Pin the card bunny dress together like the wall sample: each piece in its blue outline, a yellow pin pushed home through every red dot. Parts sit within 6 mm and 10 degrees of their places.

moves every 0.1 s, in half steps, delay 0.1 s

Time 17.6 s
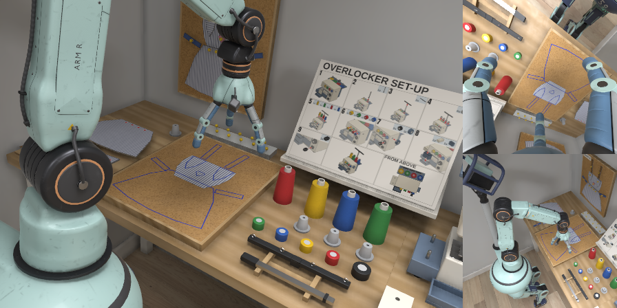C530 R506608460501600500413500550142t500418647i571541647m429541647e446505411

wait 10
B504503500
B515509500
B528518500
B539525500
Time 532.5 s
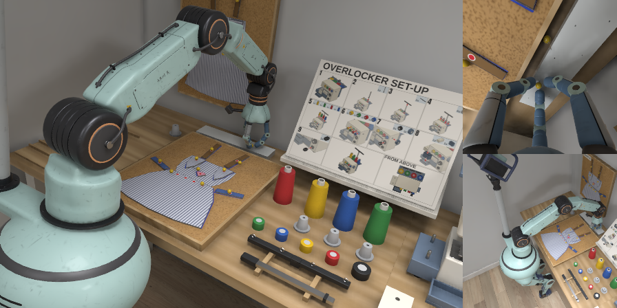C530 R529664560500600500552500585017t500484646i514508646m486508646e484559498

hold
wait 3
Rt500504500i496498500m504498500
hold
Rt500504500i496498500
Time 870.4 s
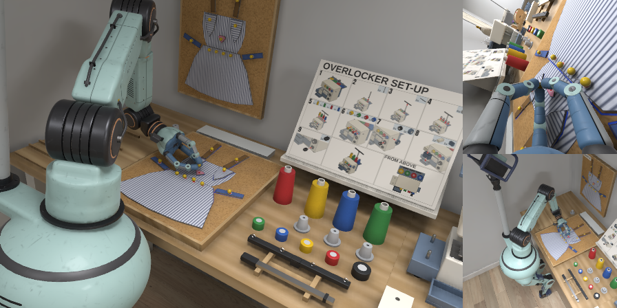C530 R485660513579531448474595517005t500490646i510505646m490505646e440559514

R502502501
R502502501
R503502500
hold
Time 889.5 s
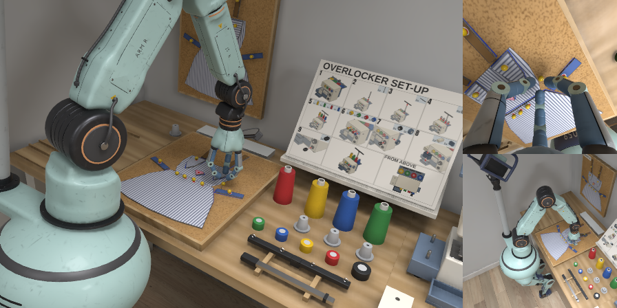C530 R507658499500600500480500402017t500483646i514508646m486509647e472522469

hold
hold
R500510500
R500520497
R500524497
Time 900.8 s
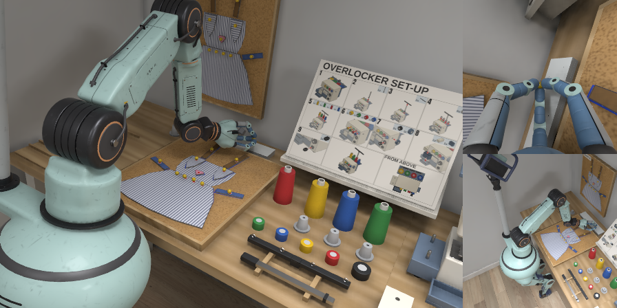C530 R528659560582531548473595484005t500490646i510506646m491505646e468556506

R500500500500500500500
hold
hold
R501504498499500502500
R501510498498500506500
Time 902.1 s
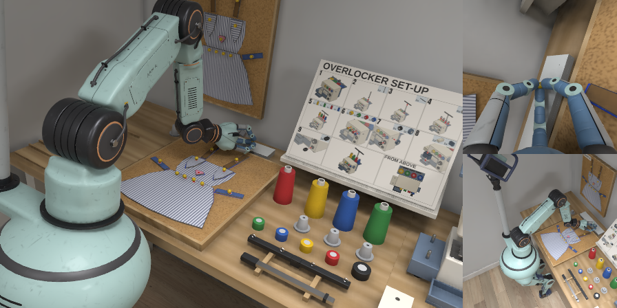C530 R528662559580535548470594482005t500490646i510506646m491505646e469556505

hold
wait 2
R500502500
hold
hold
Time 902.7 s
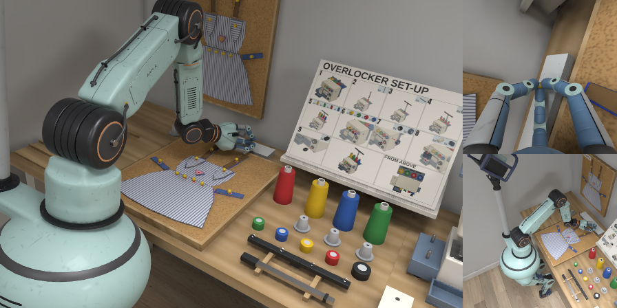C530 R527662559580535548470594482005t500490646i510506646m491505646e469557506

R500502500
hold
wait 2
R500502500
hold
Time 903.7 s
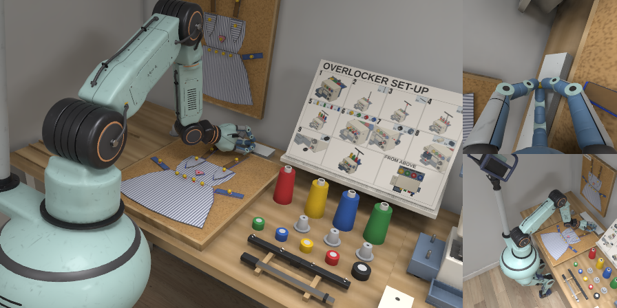C530 R527663559580535548470594482005t500490646i510505646m491505646e469557506

hold
R500502500
hold
R500502500
hold
R500502500
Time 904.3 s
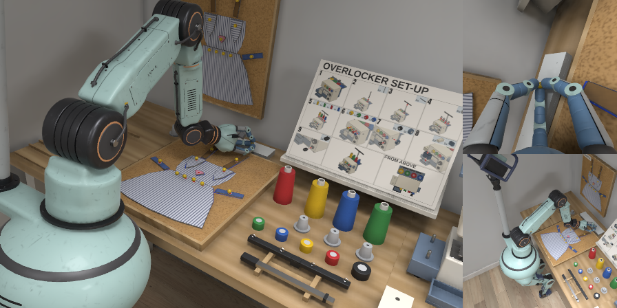C530 R527663559580535548470594482005t500490646i510505646m491505646e469558506

hold
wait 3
R502498501
Ri491496495m509495495
R501498498
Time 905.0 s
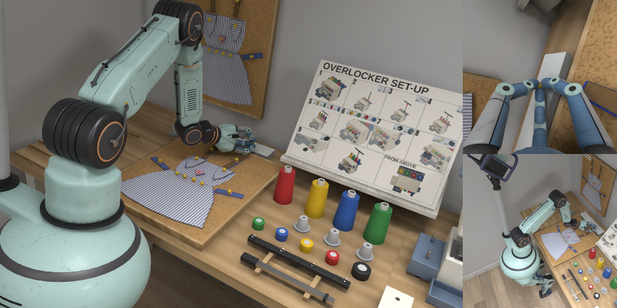C530 R527663560580535548470594482005t500490646i510505646m491505646e469558506

R500496497
hold
R498500499
hold
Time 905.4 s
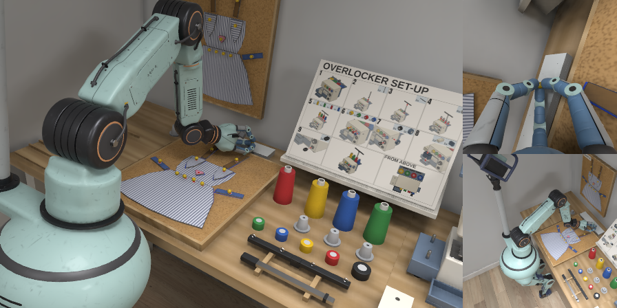C530 R527663559580535548470594482005t500490646i510506646m491505646e469557506

hold
R500502500
hold
R500502500
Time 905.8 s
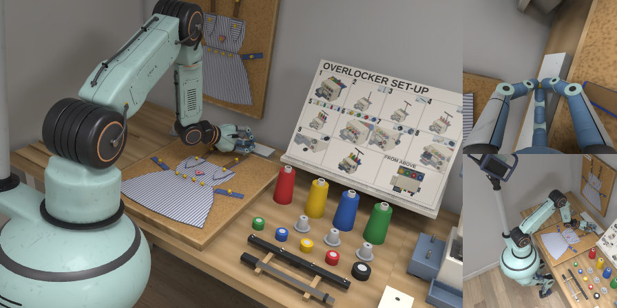C530 R527663559580535548470594482005t500490646i510506646m491505646e469558506

hold
R500502500
hold
R500502500
hold
R499500502
R498498503
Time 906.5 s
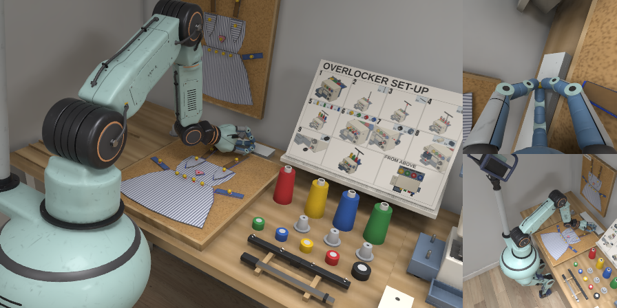C530 R527664559580535548470594481005t500490646i510505646m491505646e469558506

hold
R500496503
R503496502
hold
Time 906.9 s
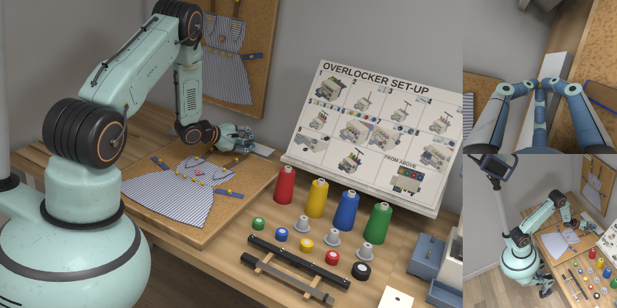C530 R527663560580535548470594482005t500490646i510505646m491505646e469557506

hold
hold
R500502500
hold
R500502500
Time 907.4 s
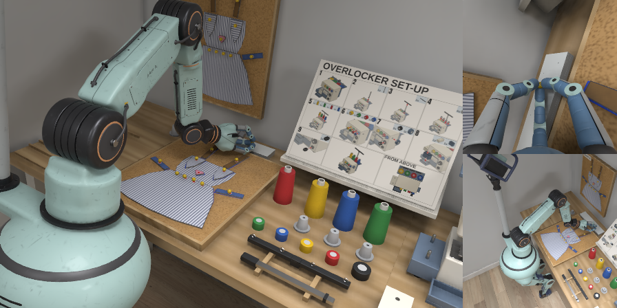C530 R527663560580535548470594482005t500490646i510505646m491505646e469558506

R500502500
hold
R500502500
hold
R499502502
hold
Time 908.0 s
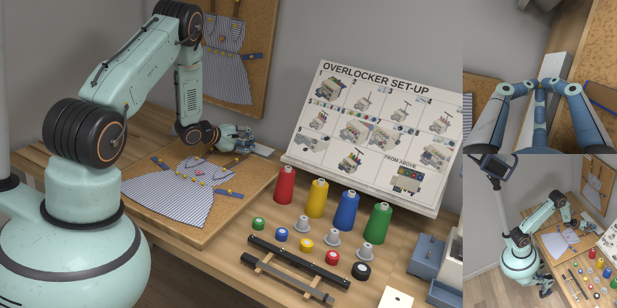C530 R527663560580535548470594482005t500490646i510505646m491505646e469558506

R500504500
hold
hold
R500502500
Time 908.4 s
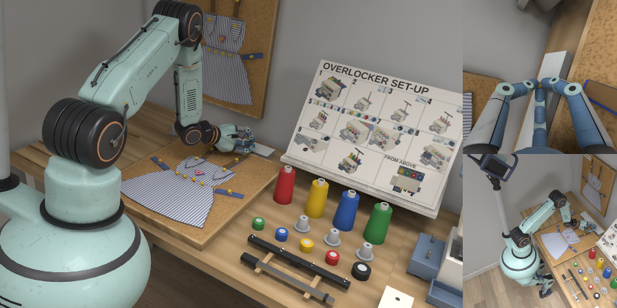C530 R527664560580535548470594481005t500489646i510505646m491505646e469558506

hold
Ri490497495
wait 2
R500500500499500502500
R500502500496500502500
R503502500
R504500498
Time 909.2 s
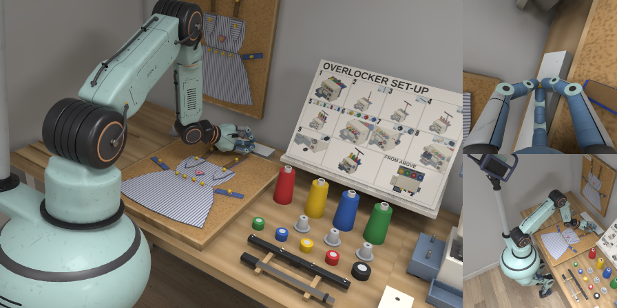C530 R527664560580537547469593480005t500489646i510505646m491505646e469557506

R501500498500500500500
R500502500
R500504500
hold
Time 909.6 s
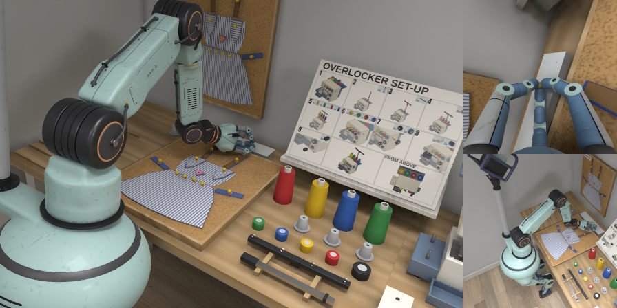C530 R527664560580537547469593479005t500489646i510505646m491505646e469557506

hold
R500502500497500500500
R500502500493500502500
R500500500493500502500
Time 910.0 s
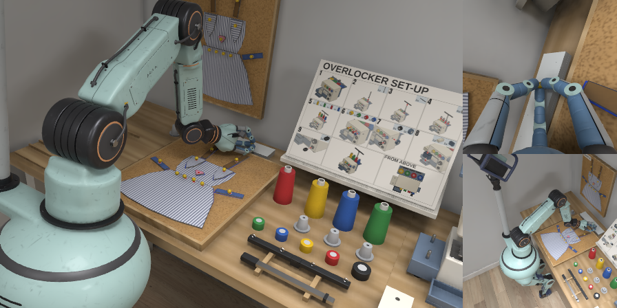C530 R527664560580538546469592477005t500489646i510505646m491505646e469557506

R500500500496500502500
hold
R500502500
R500504500
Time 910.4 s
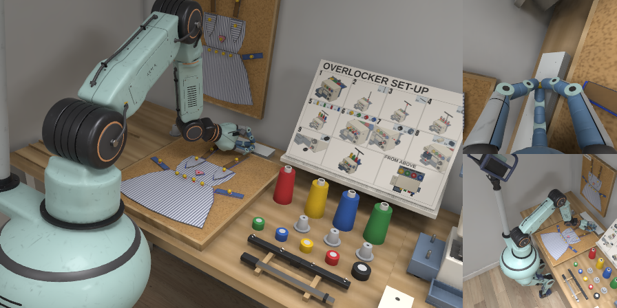C530 R527664560579541545468591475005t500489646i509506646m491505646e468556505

R500504500
R500504500
hold
hold
R500502500
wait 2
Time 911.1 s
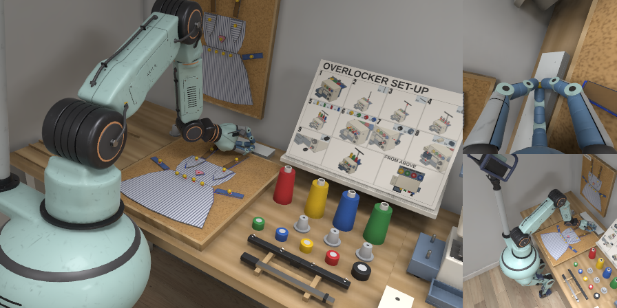C530 R527664560579541545468591475005t500489646i509506646m491505646e468556506

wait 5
R500500500
hold
R500502500
R502500501
R500498500
R501498498i492496496m509497495
R498496499
R496496502
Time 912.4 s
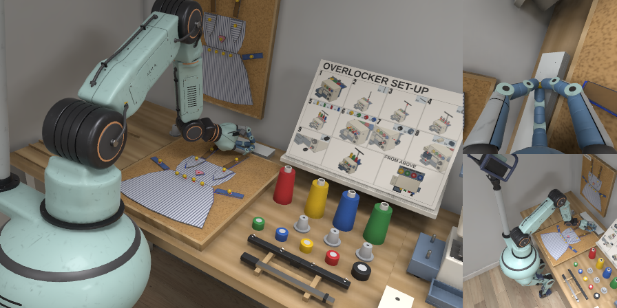C530 R527664559579541545468591475005t500489646i509506646m490505646e468556505

R498498503
hold
R500502500
hold
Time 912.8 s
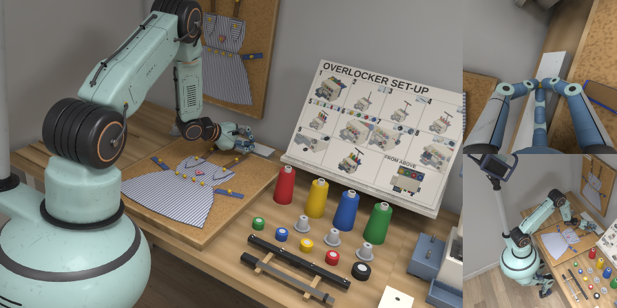C530 R527664560579541545468591475005t500490646i510506646m491506646e468556505

R500502500
R500502500
R500502500
R500502500
R500504500
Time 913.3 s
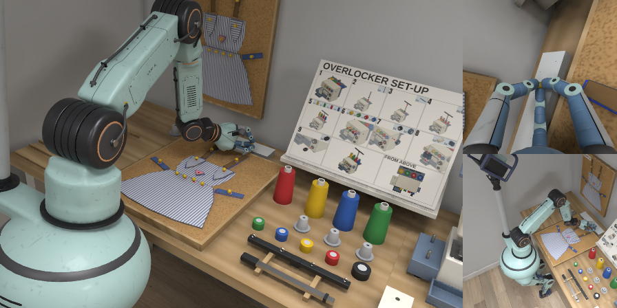C530 R527664560579541545468591475005t500490646i510506646m491505646e468556506

R500502497
R501502498
R502500501
R503498502
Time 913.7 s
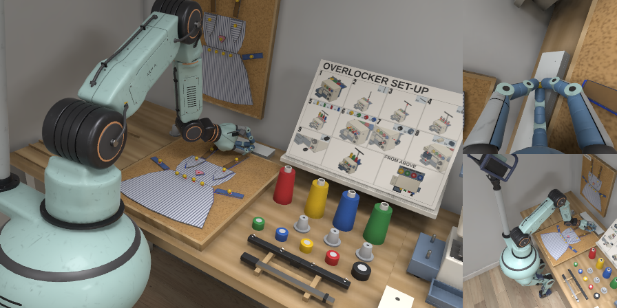C530 R527664560579541545468591475005t500490646i510506646m491505646e468556506

hold
R502496501i491495495
R503496500
hold
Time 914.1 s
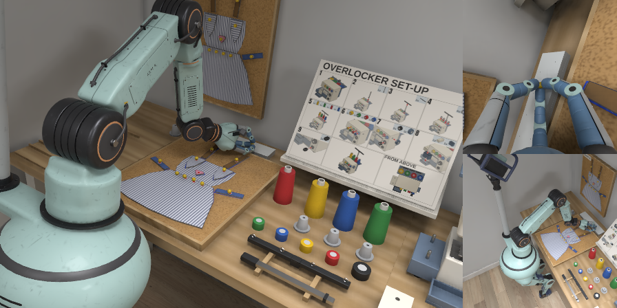C530 R527664560579541545468591475005t500490646i510506646m491506646e468556505

hold
R500502500
hold
hold
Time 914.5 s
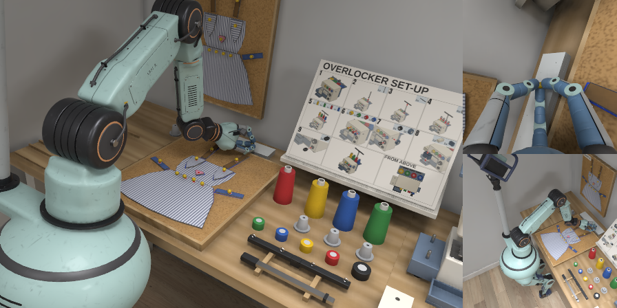C530 R528664560579541545468591475005t500490646i510506646m491505646e469556505

R501502498
hold
R500502500
R500502500
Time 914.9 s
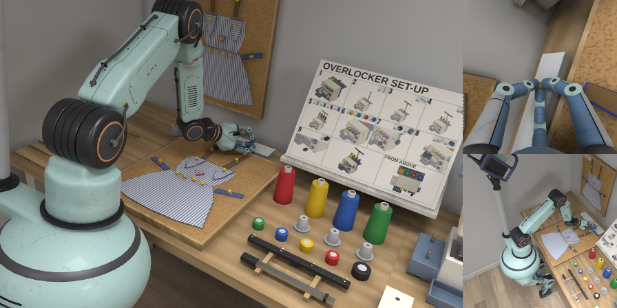C530 R528664560579541546468591475005t500490646i510506646m491505646e469556505

hold
R498502499
R501500498
R501496498
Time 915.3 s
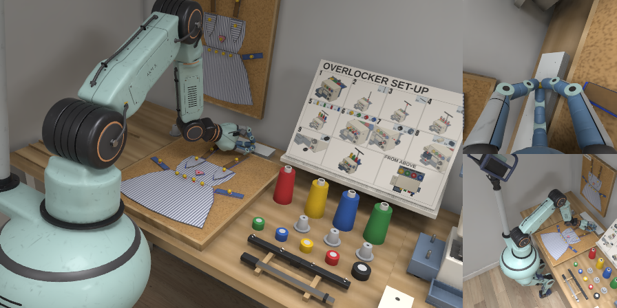C530 R527664560579541545468591475005t500490646i510506646m491505646e469556505

R500498497
R501500498
R502502501
R502504501
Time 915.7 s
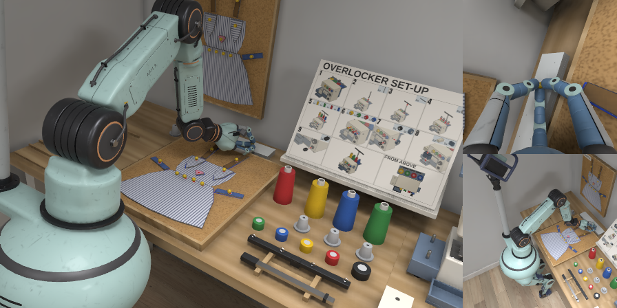C530 R528664559579541546468591475005t500490646i509506646m490505646e469556505

R500504500
R500504500
hold
R501502498
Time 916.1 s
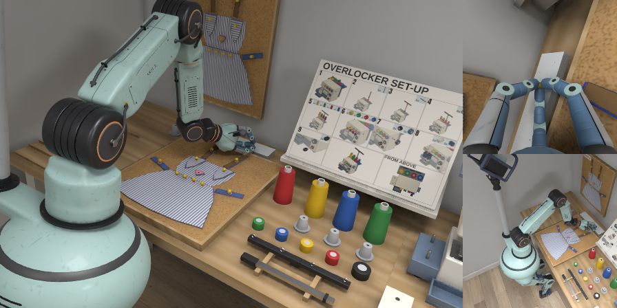C530 R528664560579541546468591475005t500489646i509505646m491505646e469556505

R498500496
R498498499
R500500503
hold
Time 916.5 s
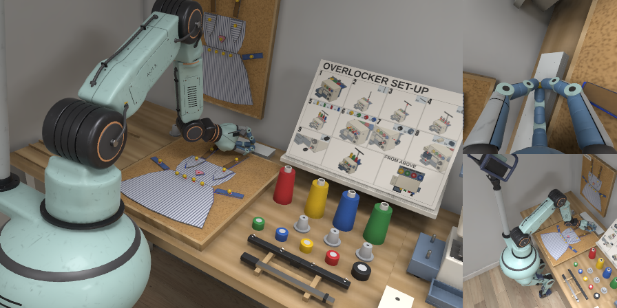C530 R528664560579541545468591475005t500490646i509506646m491505646e469556505

R500502500i492494495m509497496
R500504500
R498502499
R501502498
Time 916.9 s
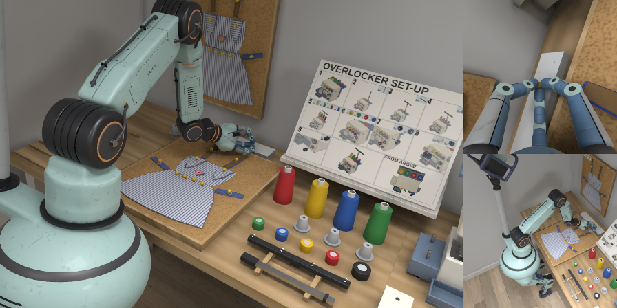C530 R527665560579541546468591475005t500489646i510505646m491505646e469556505

hold
hold
R500502500498502499500
hold
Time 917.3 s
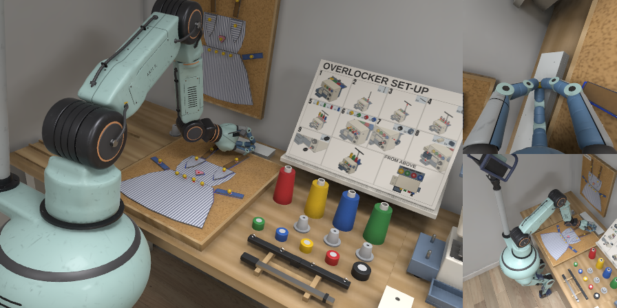C530 R527665559580541545468591475005t500489646i509505646m490504646e468556506

R500500500500500500500
R501500498500498503500
hold
R498502499
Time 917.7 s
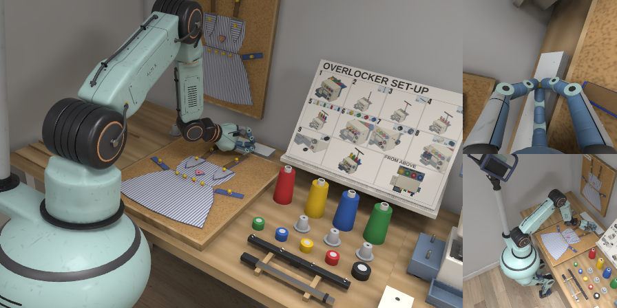C530 R528665559579541546467591475005t500489646i509505646m490505646e469556505

R497500498
R498498499
hold
R502500501
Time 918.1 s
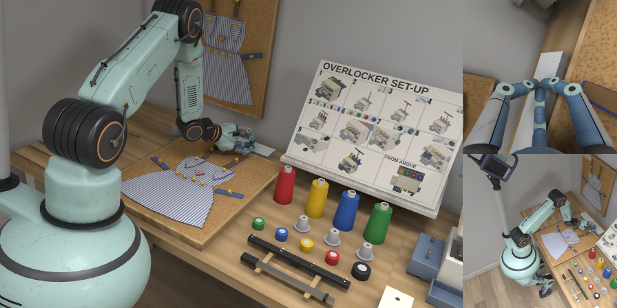C530 R527664559579542545467591475005t500490646i509505646m491505646e468556505

R502502501
hold
R500502500
R498502499
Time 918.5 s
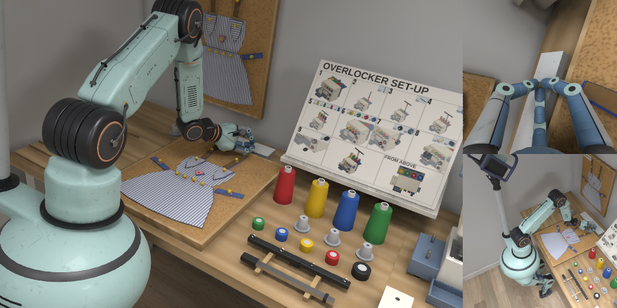C530 R527665559579541545467591475005t500489646i509505646m491505646e469556505

R497500500
R496498502
hold
R499498504t500503499i495497497m506498498
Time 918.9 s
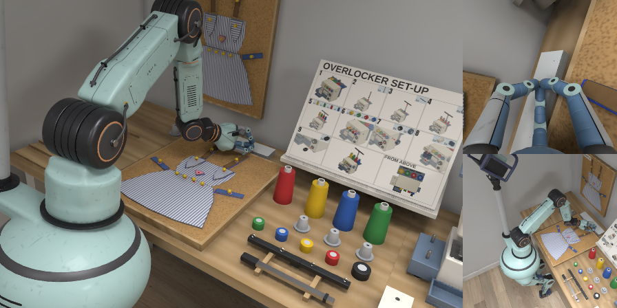C530 R526664559579542545467591475000t500493644i507503644m495504644e468556505

R503496502i497499499m502498499
R503498500
R501502498t500501502i503503502m500499502
Rm501499502
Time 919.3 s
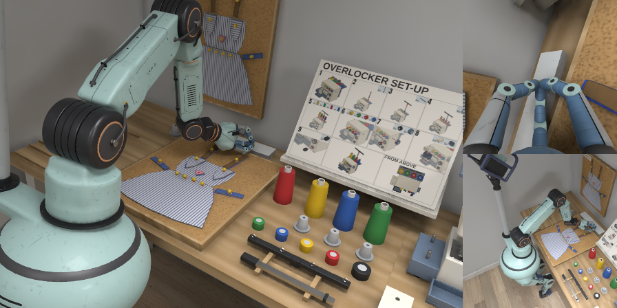C530 R527664560579541545467591475000t500492645i508504645m494504645e468556505

R500500500t500503501m502498501
Rt500501499i498499499m502498498
Rt500503497i494497497m504497496
hold
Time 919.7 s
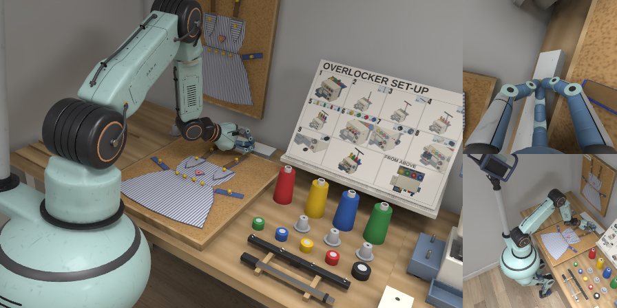C530 R527664560579541545467591475000t500493646i509505646m495503646e468555505

Rt500504498i493496497m505497497
Rt500502500i496498499m503498499
R497496498t500500501i499500501m501500501
R492494497t500495501i504503501m493504501
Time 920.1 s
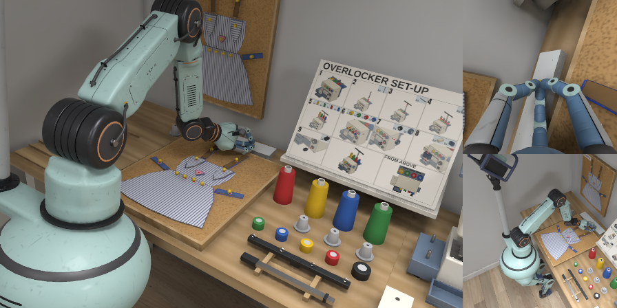C530 R527664559579541545467591475000t500492647i508504646m494504647e468555505

R489488494t500490500i507504500m491505500
R486478492
R485462491
R485448491502502501500t500499500m498501500
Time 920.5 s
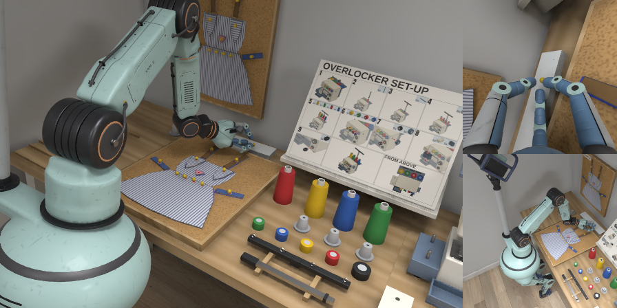C530 R524659558579541546467591475017t500483647i514508646m486508647e466550503

R486448492505506509500
R491460495511510519500
R498478499516512522500
R503494502519514525500
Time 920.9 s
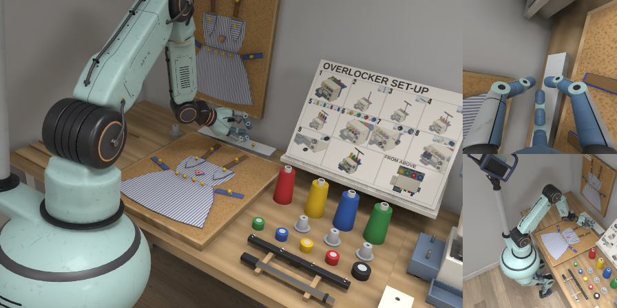C530 R522650557577547544456588484018t500483647i515508646m485509647e463541497

R505502504518516526500
R506502502518518526500
R504502501518518526500
R504502501516518528500
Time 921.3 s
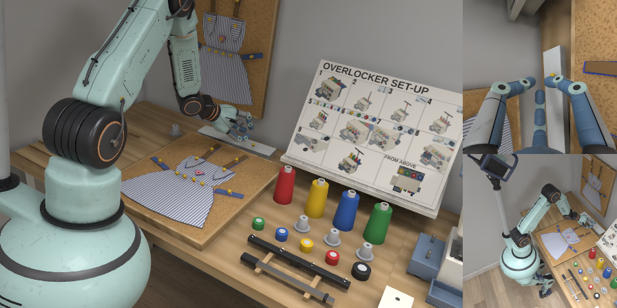C530 R523651557572556541438578502018t500483647i515508646m485509647e464538495

R505502504515520527500
R505502504516520525500
R503502502516520525500
R504502501514522524500
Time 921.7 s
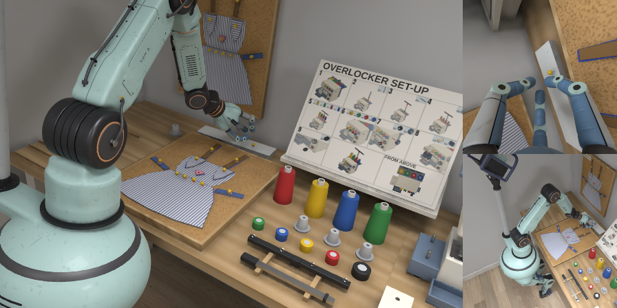C530 R523652558566564538426563521018t500483647i515508646m485509647e465536493

R506502502514522524500
R506502502513522525500
R504502501512524524500
R503502502513524523500
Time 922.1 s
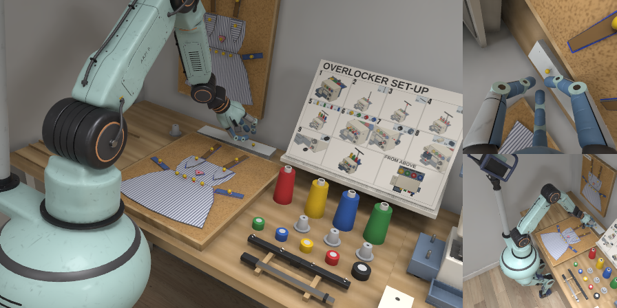C530 R524652558560572534421546541018t500483647i515508646m485509647e466535491

R505502504513524523500
R506502502510524523500
R504502501510526523500
R504502501510526523500
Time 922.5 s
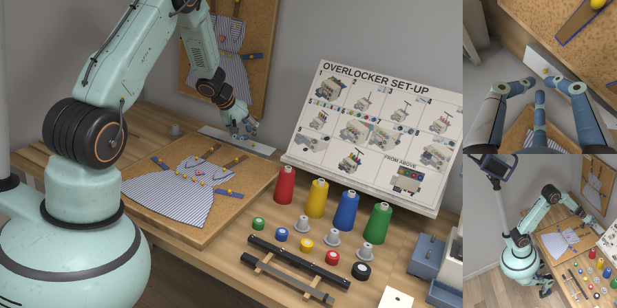C530 R525653558553579530424528559018t500483647i515508646m485509647e467535491

R503502502511526521500
R505504504510528520500
R504504501509528522500
R504504501509528522500
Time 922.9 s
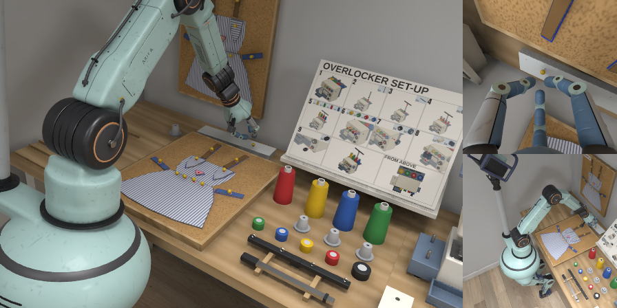C530 R526654559546585526435512575018t500483647i515508646m485509647e469536490

R503502502507530520500
R503502502505530519500
R505504504505530519500
R505504504505530519500
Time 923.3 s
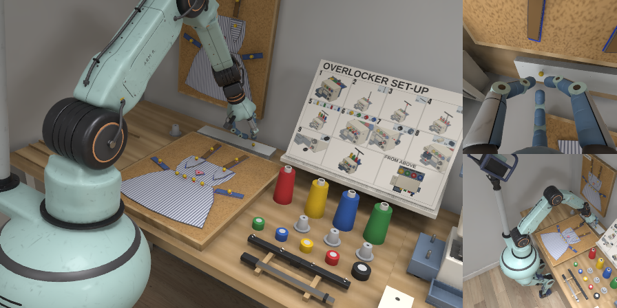C530 R527654559538590521452500588018t500483647i515508646m485509647e471538491

R503502502504530521500
R504502501505530519500
R504504501504530518500
R505504504502532517500
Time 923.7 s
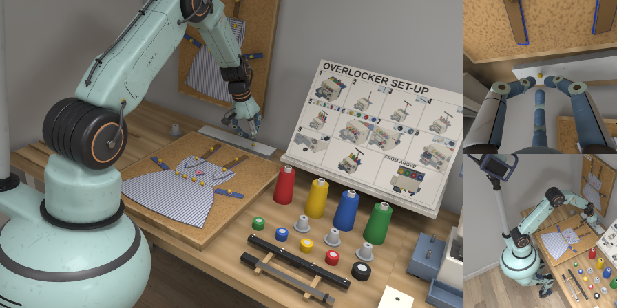C530 R527655559529594516474491596018t500483647i515508646m485509647e474541492

R505502504502532517500
R503502502501530518500
R506502502499530517500
R506504502499532514500
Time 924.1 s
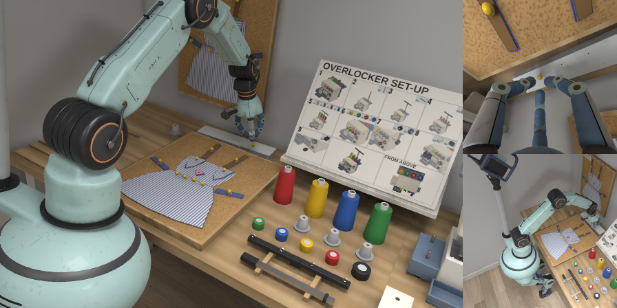C530 R528656560519598511499489599018t500483647i515508646m485509647e477545493

R505502504499532514500
R505502504498532516500
R506504502496532515500
R506504502497532513500
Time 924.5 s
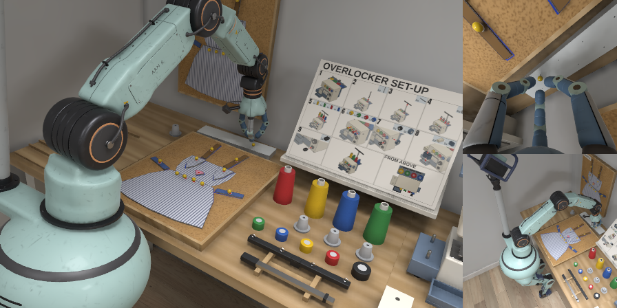C530 R529657560510599506525492597018t500483647i515508646m485509647e480550495

R505502504496534512500
R503504502495532514500
R504504501494526511500
R504502501497520508500
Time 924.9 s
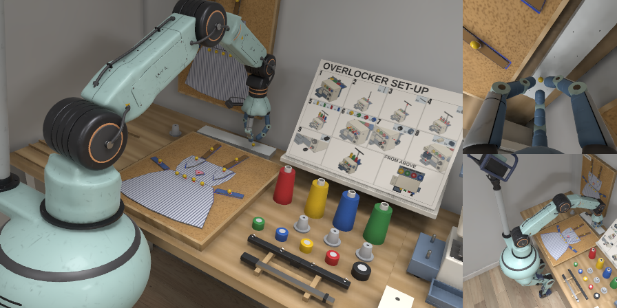C530 R530657560502600501547499588018t500483647i515508646m485509647e483556497

R502500501499512504500
hold
hold
R502512501
